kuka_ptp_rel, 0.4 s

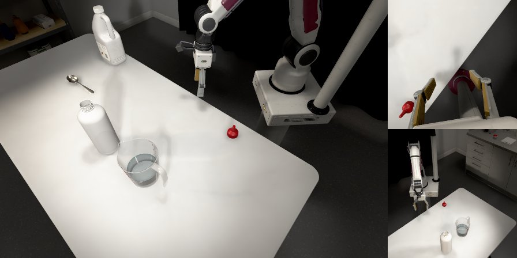R joints -9 15 119 0 42 6, 446 67 86, 8 1 -100, 5 -100 -1, 97. Camera 500 797 691, -2 -63 -78, -100 5 -1

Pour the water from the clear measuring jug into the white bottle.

PTP_REL {A1 -8.97, A2 -1.68, A3 4.66, A4 -0.18, A5 -15.72, A6 0.93}
GRIP(31.7)
